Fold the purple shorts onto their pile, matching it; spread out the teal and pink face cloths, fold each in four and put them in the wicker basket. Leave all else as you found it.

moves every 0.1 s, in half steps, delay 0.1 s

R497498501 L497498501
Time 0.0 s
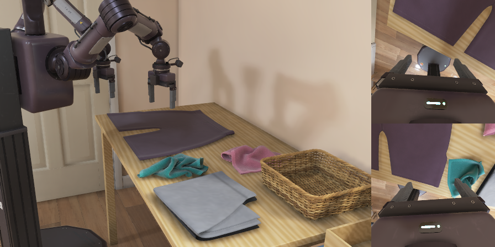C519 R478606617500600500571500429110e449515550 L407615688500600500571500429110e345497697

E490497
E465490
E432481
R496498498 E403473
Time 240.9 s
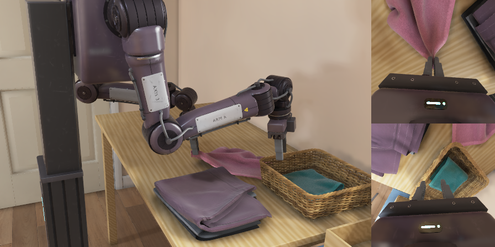C519 R572617524515599507541487590039e483585486 L509641582519598509473514405005e411583595

L494500504 B483538501
B489525500
R509506489502500501500
hold
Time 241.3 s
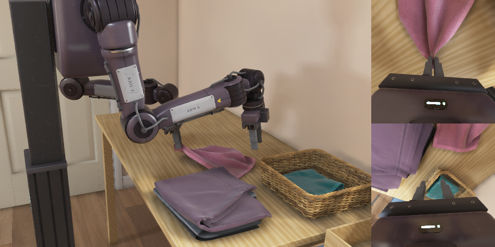C519 R557616538517598506540487591039e470585498 L495641596520598508473513405005e398583607

hold
R498498499
hold
hold
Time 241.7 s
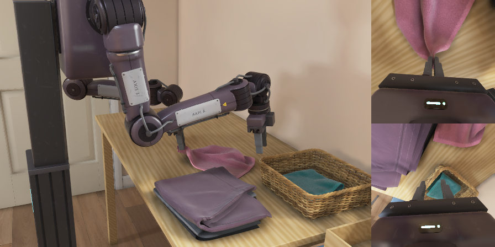C519 R561617534516598507541487590039e470585498 L499642593519598509473514405005e399583606

hold
hold
hold
hold
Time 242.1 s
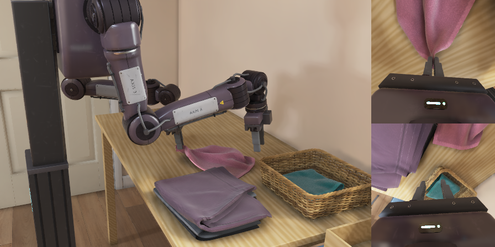C519 R560617535516598507540487591039e470585498 L497642594519598509473514405005e398583607

hold
hold
R480514531498506504500
R466530559499512508500
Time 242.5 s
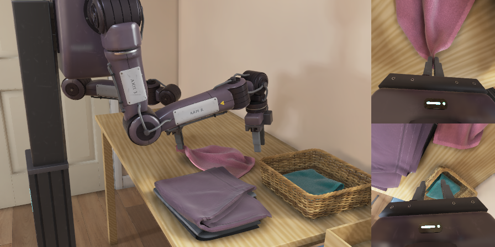C519 R559617536516598507541487590039e470585498 L497641594519598509473514405005e398583607

R465534565499514508500
R467532560499514508500
R469532552498516510500
R471530546498516510497
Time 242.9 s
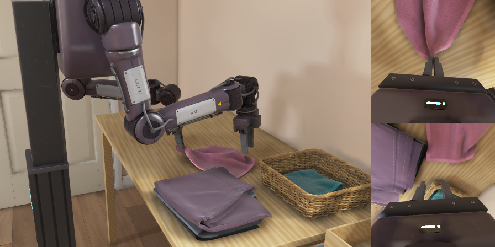C519 R552625550510599504551492585039e472584498 L497642594519598509473514405005e398583607

R478530536499514508500
R482530527499512508500
R485530520499510506500
R487530516498508504500
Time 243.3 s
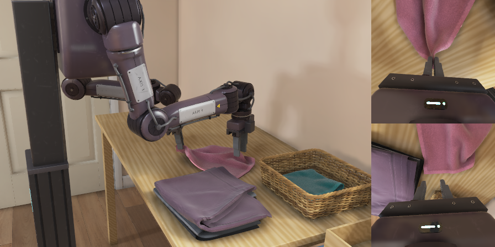C519 R547632558503600501561497580036e474583501 L497642594519598509473514405005e398583607

R489528510499506502500
R491528507499506502500
R491528505499506502500
R494524504499506502500
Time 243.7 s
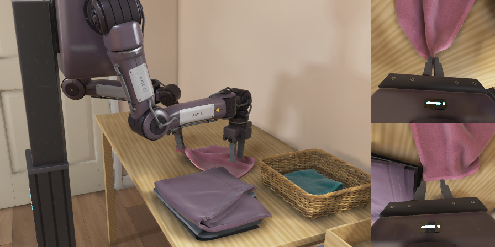C519 R545638560501600500564499577036e475583502 L497642594519598509473514405005e398583607

R497514501
hold
hold
hold
R498510499
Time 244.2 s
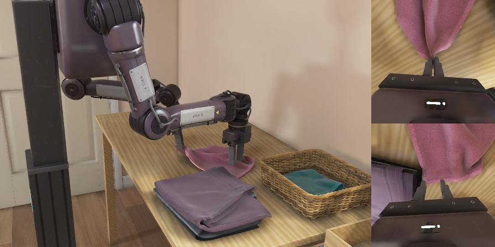C519 R545642561500600500566500575036e475583503 L497642594519598509473514405005e398583607

R498522499
R500526500
R498526499
R498526499
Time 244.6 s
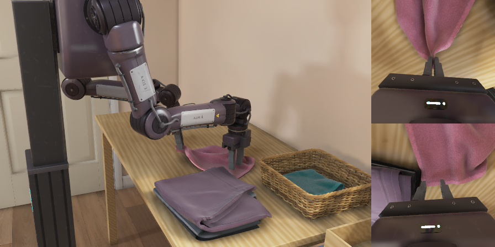C519 R545647561500600500566500575036e476583503 L497642594519598509473514405005e398583607

R498526499
R500526500
R500522500
R499512497
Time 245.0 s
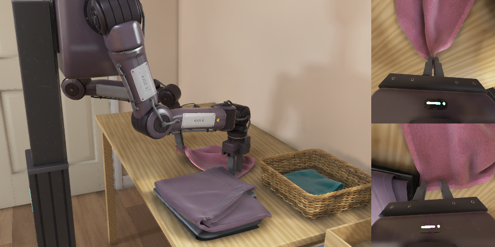C519 R545653561500600500566500575036e477583503 L497641594519598509473514405005e398583607

R499504497
hold
hold
R499504497500500500493
R498502499
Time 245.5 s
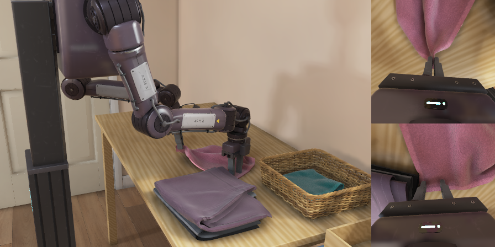C519 R545653561500600500566500575036e477582503 L497642594519598509473514405005e398583607

R500502500
hold
hold
R498502499502500501493
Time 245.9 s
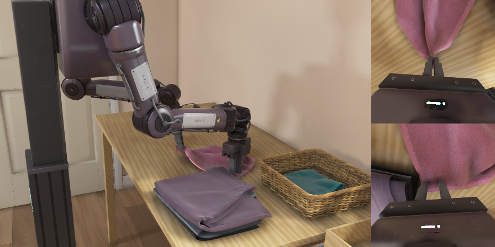C519 R545653561500600500566500575029e477582503 L497642594519598509473514405005e398583607

hold
R498504499500500500497
R498502499500500500490
hold
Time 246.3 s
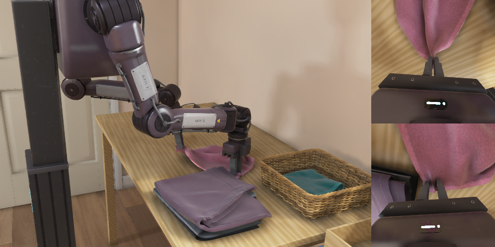C519 R546653561500600500566500575014e477582504 L497641594519598509473514405005e398583607

R497504497500500500509
hold
R498502499
R498502499500500500496
hold
R498502499
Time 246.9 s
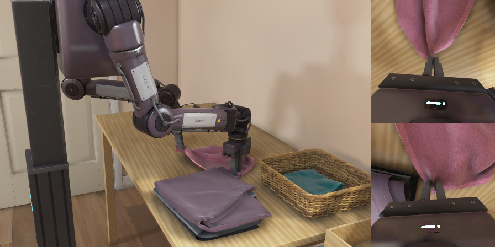C519 R546653562500600500566500575020e478582504 L497642594519598509473514405005e398583607

hold
hold
hold
R496504498500500500495
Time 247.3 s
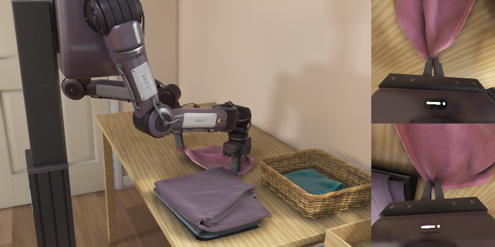C519 R546653562500600500566500575008e478582504 L497641594519598509473514405005e398583607

R498504499
hold
hold
R500488500501504498500 L505492504503508499500
R501472503502508494500 L510486511504518500500
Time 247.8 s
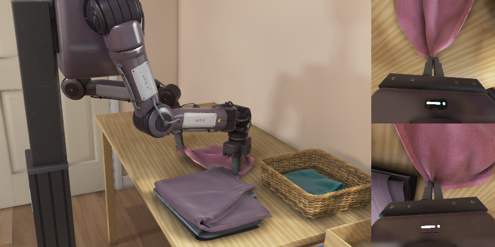C519 R546653562500600500566500575005e478582504 L497641594519598509473514405005e398583607

R501464503504508491500 L513482515504522500500
R501462503506508492500 L515478515505520498500
R501460503506508492500 L514476517507520499500
R503458503503508493500 L516474518507520499500
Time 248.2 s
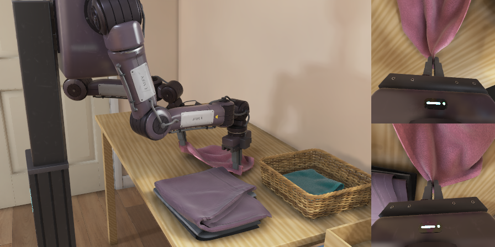C519 R547647563506600503570494571005e475583502 L500638597521597509460517410005e400584606

R505458504503508493500 L518472519505520498500
R505458504504508491500 L518472519505520498500
R503458503507510490500 L519470521508520497500
R503454503509510489500 L523464523511518494500
